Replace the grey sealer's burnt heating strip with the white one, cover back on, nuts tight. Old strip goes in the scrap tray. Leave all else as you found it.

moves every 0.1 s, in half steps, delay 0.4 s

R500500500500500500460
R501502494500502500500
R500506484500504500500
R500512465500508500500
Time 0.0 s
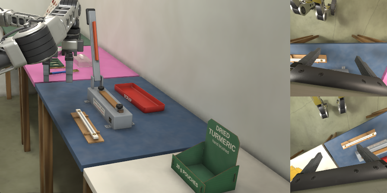C520 R443597547500600500480500598110e437554476 L405625624500600500479500598110e339571653

R498518443500512500500
R500524424500518500500
R499528412500520500500
R499530405500522500500
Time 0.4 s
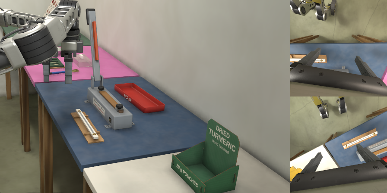C520 R443599543500600500483500599105e437555472 L405625624500600500479500598110e339571653

R499532403500522500500e481520406
R499532403499522502500e473518408
R499530403499522502500
R499530405498522500500
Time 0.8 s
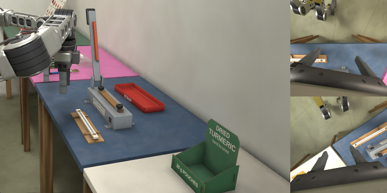C520 R443604525501600500497500600070e436559453 L405625624500600500479500598110e339571653

R499532405500522500500
R498530410500520500500
R499524420498518500500
R497518439498514500500
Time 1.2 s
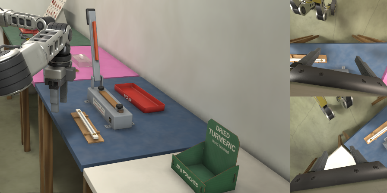C520 R443611504500600500514500599070e430564433 L405625624500600500479500598110e339571653

R499514461500510500500
R501508479
R500502492498502500500
hold
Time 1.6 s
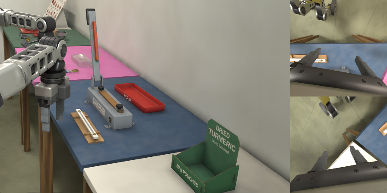C520 R443617487500600500527500596070e420570419 L405625624500600500479500598110e339571653

hold
hold
hold
L500502500498498500500
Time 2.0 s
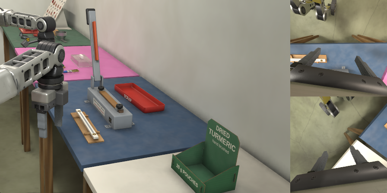C520 R443618484500600500529500596070e419572417 L405625624500600500479500598110e339571653

L500502502496494499500
L502504501493490498500
L504506501489486499500e492516502
L504510501487482499500
L508512498483478498500e490530502
Re498494500 L509514496481476497500e490538502
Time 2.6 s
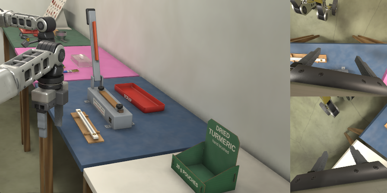C520 R443617484500600500529500596070e419571417 L405625624501600497476503597110e338574653

L513514493477474497500
L517516486475474500500
L522520480471472501500e504544499
L527520475469472501500e510570498
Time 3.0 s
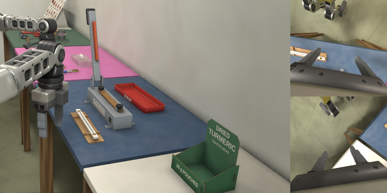C520 R443618484500600500529500596070e418571417 L407628624504599485461515591110e336580653

L533520465466476502500e519576495
L537518458467478506500e529566493
L544516446465480509500e539564490
L550512436466482511500e550558488
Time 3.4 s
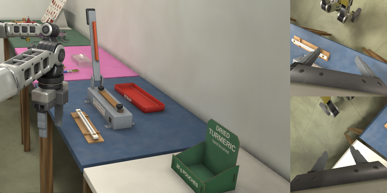C520 R443617484500600500529500596070e418570417 L412631620509594466444533576110e337591653

L554506427466486512500e560552485
L556500416466490514500e571546480
L556496408471494517500e581538476
L554490400476498518500e590526472
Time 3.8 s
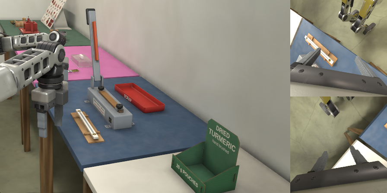C520 R443618484500600500529500596070e418571417 L421635609511582444431546556110e346605651

L552482393480502519500e595516466
L547478390486506520500e600502461
L540476387493508520500e603488456
L532476389501510520500e602474452
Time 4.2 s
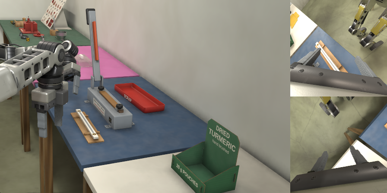C520 R443618484500600500529500596070e418571417 L433634589504569428423548542110e363613646

L527474390507510521500e599460449
L520476396515508519500e592444447
L516480405520506516500e583436443
L512484417526504512500e572428441
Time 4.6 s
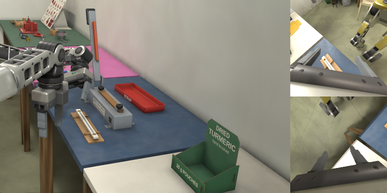C520 R443618484500600500529500596070e418571417 L441630568491564424419539543110e380613640

L509488426531500509500e561426440
L509492438534498506500e551422438
Re500500500 L512494450535496502500e542418436
L515496461537492499500e532418437
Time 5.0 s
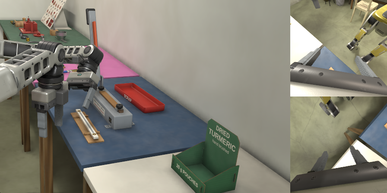C520 R443617484500600500529500596070e418571417 L446625545476572435417520553110e404598625

L516496471538488495500e522422439
L518494481535488493500e512424441
L522494490533486490500e508432442
L526492496532486488500e501438446
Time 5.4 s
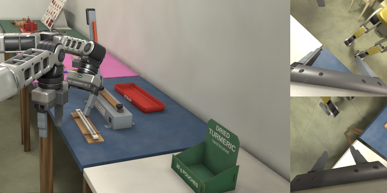C520 R443618484500600500529500596070e418571417 L449624533475586456415503553110e414581611

L525488500530486487500e496440450
L524486504526486487500e493446454
L522486507521486487500e492456461
L520486507519488487500e492464467
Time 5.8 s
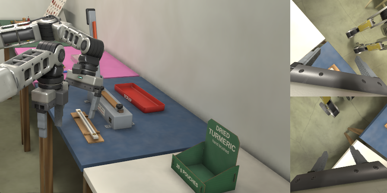C520 R443617484500600500529500596070e418571417 L453622531484596477410496544110e416566598

L518488506516490490500e491472471
L516490504512492491500e492478477
L511492503507494494500e494484485
L505494503503498497500
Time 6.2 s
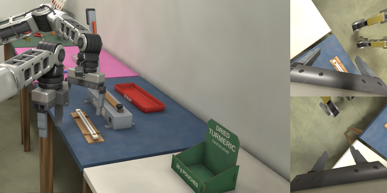C520 R443617484500600500529500596070e418571417 L458619532495600493406498534110e414556590

L502498501
hold
hold
hold
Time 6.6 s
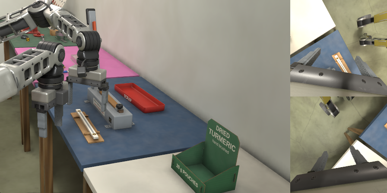C520 R443617484500600500529500596070e418571417 L460617533500600500404500529110e413552586

B501500503
B504500514
B509500530
R503500503 L501500504500498500500 B513501546
B517501558
R501500504 B519501566
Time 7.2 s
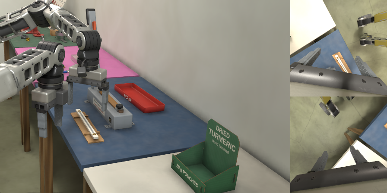C520 R443617485500600500529500596070e421571418 L461617533500600500404500529110e413552587

B520501569
B519501567
L498500500 B517501561
B515501551
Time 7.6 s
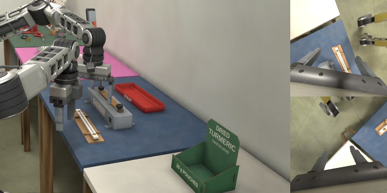C520 R454617502500600500514500599070e443571434 L464617552500600500401500514110e408552599

B511501538
R500500498 B506500521
L499500496 B504500510
R499500496 L501500496 B510500515
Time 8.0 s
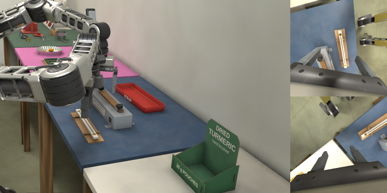C520 R464618526500600499495501600070e465570456 L463618577500600500400500494110e400552612

B521501531
B532501548
L501502506 B540502560
R500500502 B544502566
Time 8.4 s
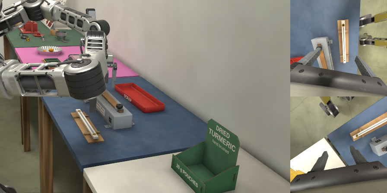C520 R466617533500600500489500599070e472571464 L462617584500600500401500488110e398552616

L499500502 B543503565
B539502559
B531502548
B521501532
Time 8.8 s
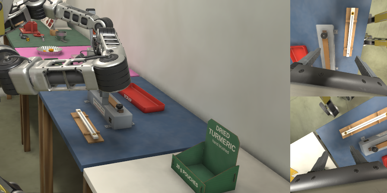C520 R475618558500600500474500597070e493571493 L464618608500600500404500474110e395552631

L501498496 B509500514
R499498496
hold
hold
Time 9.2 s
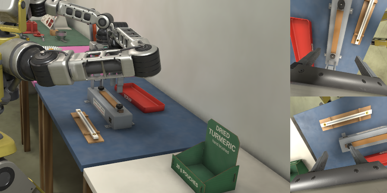C520 R481618587500600499459501591070e508571522 L462618635500600499409500458110e391552644

hold
L500500500
hold
hold
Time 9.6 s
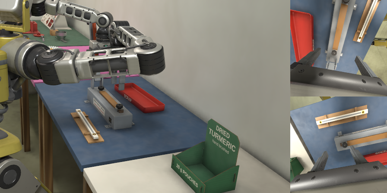C520 R481617588500600500458500591070e508571522 L462617636500600500410500457110e391552644

R501506504500506500472 L499504504500506500460
R502514508500514500500 L500510508500514500460
R505524511500524500500 L499520513500522500460
R506532515500534500500 L498526519500530500472
R507536519500538500500 L497530521500536500500
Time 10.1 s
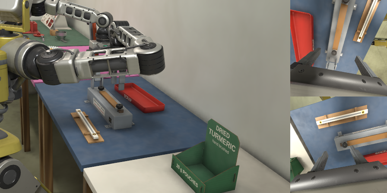C520 R481618589500600500458500591067e508571522 L462617636500600500409500458107e391552644

R507536521500538500500 L496530524500538500500
R505538521502538500500 L495530522500538500500
R505538519502538500500 L497530521500538500500
R506538515500538500500 L497530521500538500500e498518509
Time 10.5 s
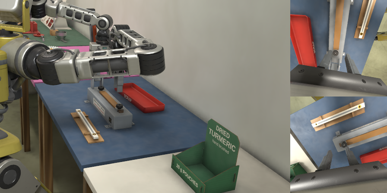C520 R482623591500600500477500597042e509572525 L461622639500600500403500475042e390557647

R505540511500538500500 L497532521500536500500e498518509
R502544508500538500500 L497534519500536500500e498518509
R501544504500536500500 L499536513500538500500e500522508
R500534500500528500500 L499540506500536500500
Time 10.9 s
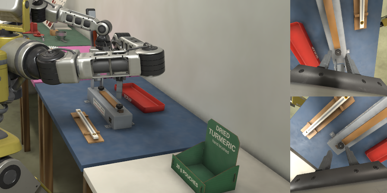C520 R483631596500600500506500600042e509575529 L461629644500600500400500504042e390561649

R500522500502518500500 L500540502500534500500
R500510500502510500500 L500532500500526500500
L500522500500518500500
L500510500
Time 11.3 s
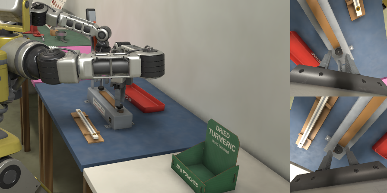C520 R484640597500600499532501595042e509578530 L460636647500600500405500531042e390566651

R500500500
L500500500
hold
hold
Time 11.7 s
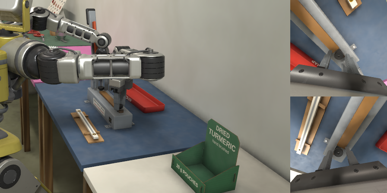C520 R484642597500600500539500592042e509578530 L460642648500600500412500547042e390570652

R500500500500500500460 L500500500500500500460
R500500500500492500460 L500500502500494500460
R500500500500454500463 L500500502500454500473
R500500502500412500500e499494502 L500500502502412500500e502484493
R500500502500390500500 L500500502502390500500
R500500502500386500500 L500500502500386500500
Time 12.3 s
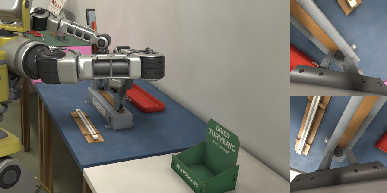C520 R484642597500600500538500593026e509578530 L460642648500600500411500547027e390570652

R500500502500386500500 L500500500500386500500e504482491
R500500502500386500500 L500500502500388500500
R500500502500386500500 L500500502500388500500
R500500502500396500510e500496502 L500500502502394500510e505482488
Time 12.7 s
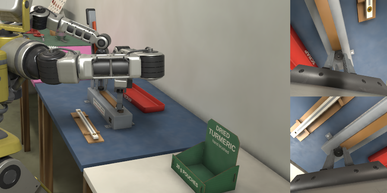C520 R484642597500600500475500597026e509578530 L460642648500600500401500485026e391567651

R500500502500434500508 L500500502502432500507
hold
R500500498500496500500
R500500500500508500500 L500500500498508500500
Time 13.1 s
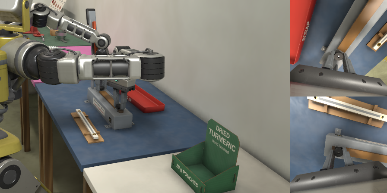C520 R484642597500600500412500547026e509579530 L460642648500600500444500417032e392563649

R500500500500546500500 L500500500498546500500
R500500500500588500500 L500500500500588500500
R500500500500608500500 L500500500500608500500e496512507
R500500500500612500500 L500500498500612500500
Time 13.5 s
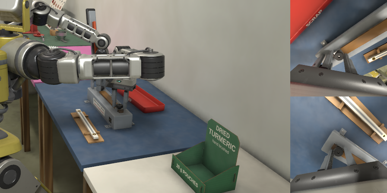C520 R484642597500600500404500529034e509578530 L460642648500600500461500408033e392563648

R500500500500614500500e500494500 L501500498500614500500
R500500500500614500500 L500502500500614500500
R500500500500614500500 L500500502500614500500
R500500500500598500488 L500500500500598500488e497510505
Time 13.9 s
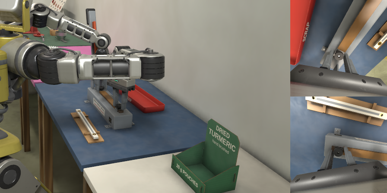C520 R484642597500600500440500580034e509579530 L460642648500600500414500448033e391566650

R500500500500520500500 L500500500500520500500
R500500502500436500500e500496500 L500500500500436500500
R500500502500394500500 L500500500500394500500e502486493
R500500502500386500495 L500500500500388500500
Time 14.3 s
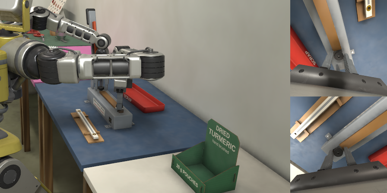C520 R484642597500600500519500598034e509578530 L460642648500600500404500529033e390569652

R500500502500386500500 L502500500500388500500e508484490
R500500502500386500500 L502500500500386500500
R500500502500386500500 L502500500500386500500e505482488
R500500502500402500510 L502500500500402500510
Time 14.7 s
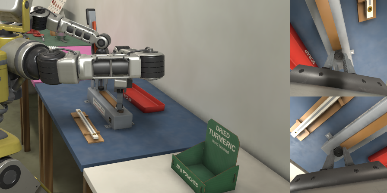C520 R484642597500600500475500597026e509578530 L460642648500600500401500485027e391567651

R500500500500478500507 L502500500500480500507
R500500500500562500500e500496500 L500500502500562500500
R500500500500604500500 L500500502500604500500
R500500502500612500500 L500500500500614500500e496512507
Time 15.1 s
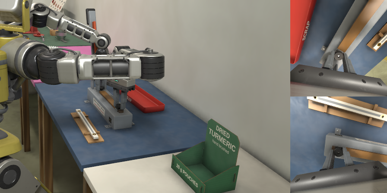C520 R484642597500600500412500548026e509579530 L460642648500600500444500417027e392564649

R500500500500614500500 L500502498500614500500
R500500500500614500500e500496500 L500500500500612500500
R500500500500614500500 L500500500500612500500
R500500500500598500488 L500500500500598500488e497510505
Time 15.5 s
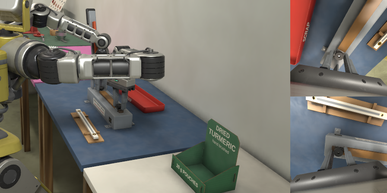C520 R484642597500600500440500580033e509579530 L460642648500600500414500449034e391567650

R498500499500520500500 L500500500500520500500
R498500500500436500500e500496500 L500500500500436500500
R500500502500394502500 L500500500500396500500
R500500502500386502500 L500500500500388500500e506482490
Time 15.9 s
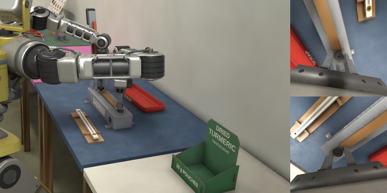C520 R484642597500600500519500598033e509578530 L460642648500600500404500528034e390569652

R500500502500386500500 L502500500500386500500
R500500502502386500500 L502500500500386500500
R500500502500386500500e500498498 L502500500500388500500e505482488
R500500500500402500510 L502500500500402500510
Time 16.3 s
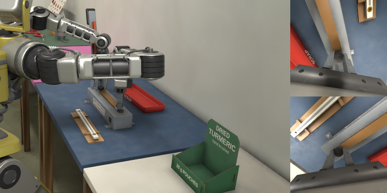C520 R484642597500600500475500597027e509578530 L460642648500600500401500485027e391567651

R500500500500480500507 L502500501500480500507
R500500500500564500500 L500500502500564500500
R500500500500606500500e500496500 L498500500500604500500e496512509
R500500500500612500500 L500500500500612500500
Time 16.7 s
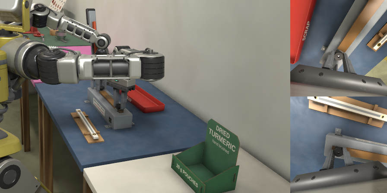C520 R484642597500600500412500547027e509578530 L460642648500600500444500417032e392564649

R500500500500612500500 L500500500500614500500
R500502500500614500500 L500500500500614500500e496514507
R500500500500614500500e500492498 L500500500500612500500
R500500500500598500488 L500500500500598500488
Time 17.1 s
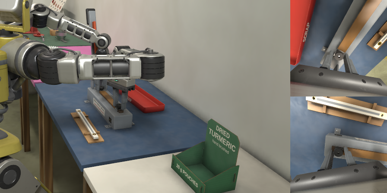C520 R484642597500600500440500580034e509578530 L460642648500600500414500449034e391566650

R500498500500520500500 L500500500500520500500
R500500500500436500500 L500500500500436500500e503488495
R500500502502394500500 L500500500500394500500
R500500502502388500500 L500500500500388500500
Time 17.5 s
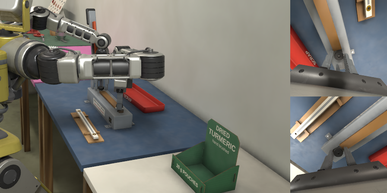C520 R484642597500600500519500598034e509577530 L460642648500600500404500528033e390570652

R500500502500388500500 L500500500500388500500e506482490
R500500502500386500500 L502500500500386500500
R500500502500386500500 L502500500500386500500
R500500502500394500500e500496500 L502500500500394500500e503482489
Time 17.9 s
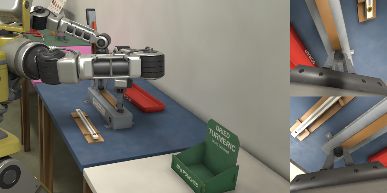C520 R484642597500600500475500597026e509578530 L460642648500600500401500485026e391568651

R500500502500434500500 L502500500500434500500
R500500502500476500500 L502500501500476500500
R500500502500496500500 L502500501500496500500
hold
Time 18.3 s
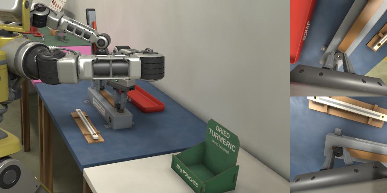C520 R484642597500600500412500547026e509579530 L460642648500600500444500417026e392564649

R500500502500508500510 L502500501500508500510
R500500502500548500507 L502500501500548500507
R500500500500590500500 L500502500500590500500
R500500498500608500500 L498500500500608500500e494514510
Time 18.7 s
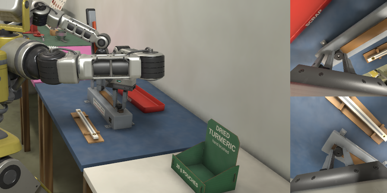C520 R484642597500600500404500528026e509578530 L460642648500600500462500407026e392563648

R500500498500612500500 L498500500500612500500
R500500500500614500500e500494500 L500500498500614500500
R500500500500614500500 L500500500500614500500
R500500500500612500500 L500500500500612500500e497510505
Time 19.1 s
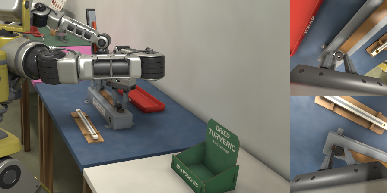C520 R484642597500600500425500566033e509579530 L460642648500600500427500432033e391566650

R500502500500598500490 L500502500500598500490
R500500500500520500500 L502500500500520500500
R500500502502436500500e499496502 L500500500500436500500
R500500502502396500500 L500500500500396500500
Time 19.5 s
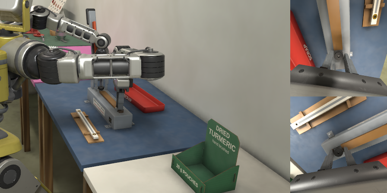C520 R484642597500600500499500600033e509578530 L460642648500600500400500509033e390569652

R500500502500388500500 L500500500500388500500e506482490
R500500502500386500500 L500500500500386500500
R500500502500386500500 L500500500500386500500
R500500502500386500500e500498500 L500500500500386500500e507480488
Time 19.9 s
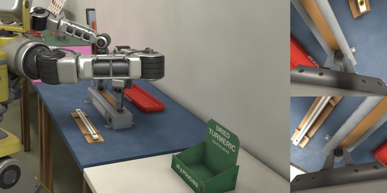C520 R484642597500600500496500600026e509578530 L460642648500600500400500506027e390568652

R500500502500402500510 L500500500500402500510
R500500502500480500507 L500500500500480500507
R500500502500564500500 L500500502500564500500
R500500498500604500500 L500500502500604500500e496516509
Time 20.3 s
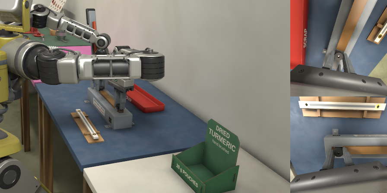C520 R484642597500600500423500564026e509578530 L460642648500600500429500430027e391565649

R500500498500612500500e500492498 L500500500500612500500
R500500500500614500500 L500500498500614500500
R500500500500614500500 L500500500500614500500e498514507
R500500500500614500500 L500500502500612500500
